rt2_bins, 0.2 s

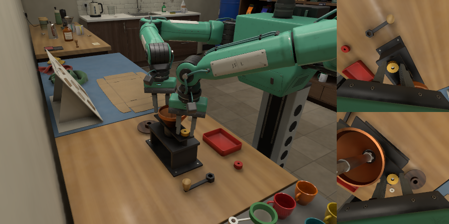R 597 -65 150, -1 8 -100, 71 -70 -6, 33. L 610 96 149, 0 -8 -100, 71 -70 5, 33. Base. Camera 1009 592 568, -49 -73 -48, -83 55 1

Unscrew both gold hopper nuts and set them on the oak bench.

0 128 126 132 134 133 76 178 128 130 133 123 123 77 179 128 128 128
